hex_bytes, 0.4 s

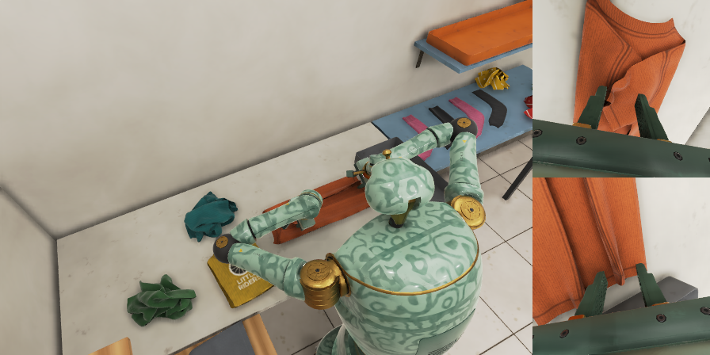R 303 1075 902, -18 89 41, -37 -45 81, 41. L 45 1063 720, -16 92 36, -38 -40 84, 40. Base. Camera 1914, -5 75 66, 100 6 0

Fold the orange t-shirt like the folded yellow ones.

8477A167C9297EE8A7A0E81685B6EB9F57D58A1A1D800800800
